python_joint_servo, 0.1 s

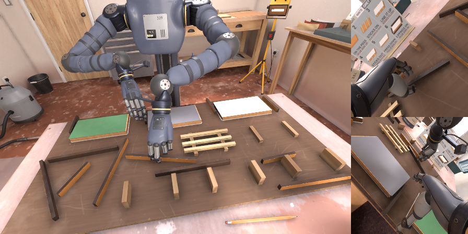R joints 55 36 -75 120 34 -74 48, 468 -47 64, 3 -4 -100, 85 52 1, 96, tips 14 -27 114, 21 121 114, 4 122 116, -12 122 111, -28 117 92. L joints 75 20 -88 69 46 -60 60, 694 86 53, 0 0 -100, -100 1 0, 31, tips 14 -23 124, 24 -70 125, 7 -70 126, -10 -40 66, -22 -39 59. Torso joints 634. Base. Camera 1029 207 482, -77 -12 -63, -11 99 -6
right.servo_j([0.964, 0.634, -1.303, 2.100, 0.591, -1.293, 0.835])
right.gripper.move(0.096)
right.move_thumb(0.014, -0.027, 0.114)
right.move_index(0.021, 0.121, 0.114)
right.move_middle(0.004, 0.122, 0.116)
right.move_ring(-0.012, 0.122, 0.111)
right.move_little(-0.028, 0.117, 0.092)
left.servo_j([1.307, 0.356, -1.540, 1.206, 0.808, -1.041, 1.047])
left.gripper.move(0.031)
left.move_thumb(0.014, -0.023, 0.124)
left.move_index(0.024, -0.070, 0.125)
left.move_middle(0.007, -0.070, 0.126)
left.move_ring(-0.010, -0.040, 0.066)
left.move_little(-0.022, -0.039, 0.059)
torso.move(0.634)
base.move(0.000, 0.000, 0.000)

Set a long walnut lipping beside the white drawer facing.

right.move_thumb(0.014, -0.028, 0.114)
right.move_index(0.021, 0.120, 0.114)
right.move_middle(0.004, 0.121, 0.116)
right.move_little(-0.029, 0.118, 0.091)
left.servo_j([1.303, 0.357, -1.541, 1.204, 0.804, -1.035, 1.048])
left.gripper.move(0.030)
left.move_thumb(0.015, -0.026, 0.124)
left.move_index(0.024, -0.067, 0.125)
left.move_middle(0.007, -0.067, 0.126)
left.move_little(-0.021, -0.039, 0.059)
